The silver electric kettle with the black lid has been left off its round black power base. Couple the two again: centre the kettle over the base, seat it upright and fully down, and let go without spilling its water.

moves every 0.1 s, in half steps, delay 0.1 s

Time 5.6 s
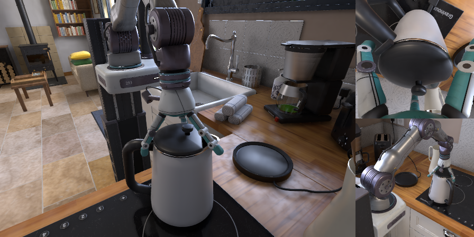C528 R499560336505599489593499536119t500424619i583548605m417548605e474475387

hold
Rt500499499
Rt500510503i492495509m508495509
Rt500501501i498499502m502499502
Rt500499500
Rt500496499
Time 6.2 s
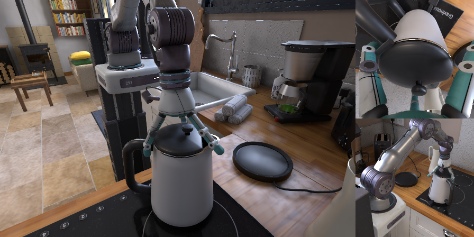C528 R499560336505599489593499536119t500429621i580546609m420546609e474475387

Rt500499500i504502495m496502495
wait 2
Rt500501500i507504491m493504491
Rt500501500
hold
Rt500513504i490494510m510494510
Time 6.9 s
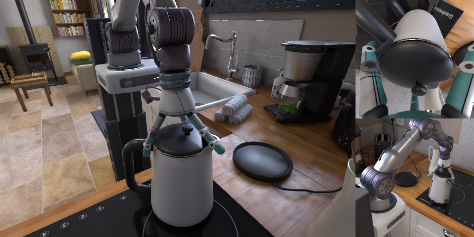C528 R499560336505599489593499536119t500428621i584549604m416549604e474475387

Rt500534505i470483522m530483522
Rt500551500i450471525m550471525
Rt500544497i449471515m551471515
Rt500542496i452472507m548472507
Rt500555485i445468491m558466492
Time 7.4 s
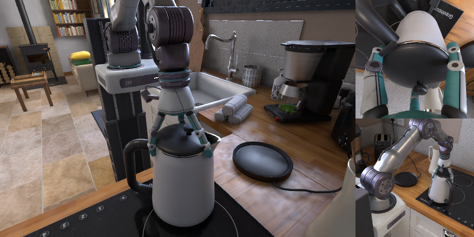C528 R499560336506599488593499536114t500443625i556532625m440535623e473475387

Rt500556484i449470491m556466491
Ri451470491m555466491
Ri451469492m553466492
Rt500556483i452469492m553465492
R504500502i452469492m552465492
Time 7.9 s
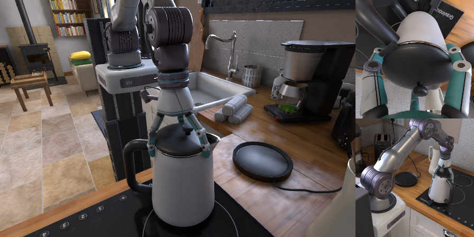C528 R498560336505599489593499536112t500444626i555532623m441534622e473475386

R505490504i453468493m552464493
R508476505i454468493m551463493
R522458512499496498500i454467493m551463493
R541444524499490498500t500556482i455467493m551462493
R564444543499482498500t500557481i456467493m551461492
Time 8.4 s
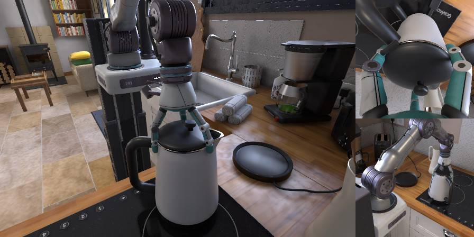C528 R502555337506599489592499539111t500445626i554531623m441534621e474472389

R585464553499476498500i457467493m551461493
R598482560499474498500t500555482i457467493m551460492
R602494559500472500500t500554483i458467494m551460493
R602496559500472500500t500555483i458468494m550459493
R601494560500472500500t500556482i459468494m550459492
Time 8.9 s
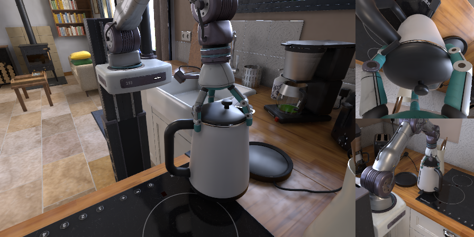C528 R526552351508599491581499558111t500445626i554531623m441534621e486473396

R601494560499474498500t500555482i460468494m550459492
R600492558499474498500t500555483i460468495m550458493
R598492560499476498500i461468495m549458492
R594492557499476498500i462468495m549458492
R584492552499480498500i462468496m549457493
